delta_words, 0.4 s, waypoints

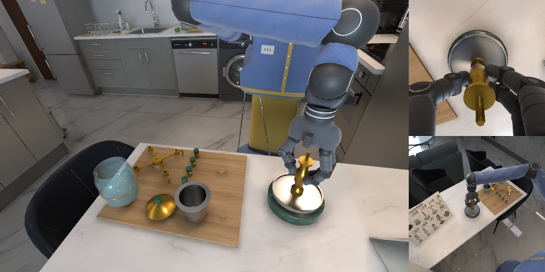R 239 429 391, 0 100 0, 76 0 -64, 20, tips 0 -22 176, 15 21 178, -15 20 177. Base. Camera 1343, -4 59 81, 100 7 0

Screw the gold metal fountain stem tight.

R right 2 up 2 away 1 cw 45 close 15t500521490i500482493m500483493 B500500500
